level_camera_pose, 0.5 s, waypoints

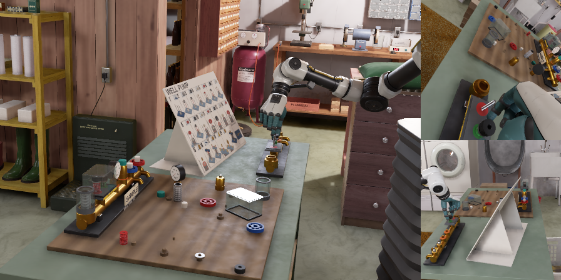R 247 491 1785, 1 100 0, -42 1 -91, 16, tips 15 25 124, 15 69 126, 7 44 74, -10 40 66, -21 40 59. Base. Camera 1482, 1 28 96, 100 -4 0
R562623696501600500458501409016t500500500i500500500m500500500r500500500l500500500 B500500500

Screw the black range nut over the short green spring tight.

R561622696500600500503500400016
